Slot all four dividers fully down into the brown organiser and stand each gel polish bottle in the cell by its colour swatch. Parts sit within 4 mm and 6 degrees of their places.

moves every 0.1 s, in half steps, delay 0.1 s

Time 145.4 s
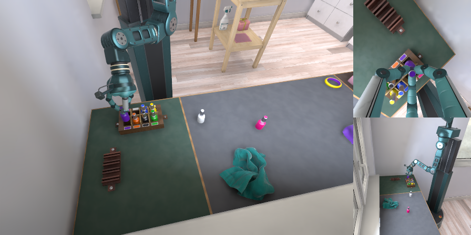C554 R444626349476596488454500589011t500486651i512507651m489506651e485579426

R500530502i473483479m529481476
R500534500i473483479m529481476
R500534500i473483479m529481476
R500532500t500525484i473483479m529481476
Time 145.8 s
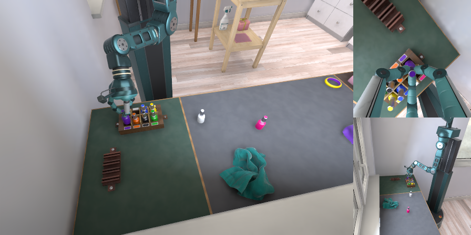C554 R444632349477596487454501589011t500486651i512507651m489506651e486579427

R500528500t500519488i479486485m523485483
R500518500t500507497i492495496m508495495
R500510500t500499500i501500500m499500500
Rt500499500
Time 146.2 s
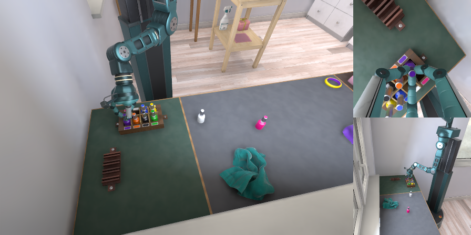C554 R444637349477596487454501589011t500485651i512507651m489507652e486579427

Rt500499500i501501500m499501500
Rt500498500i501501500m498501500
Ri502501500
Rt500498499i502501499
Ri501501500m497502500
Rt500499500i502501500
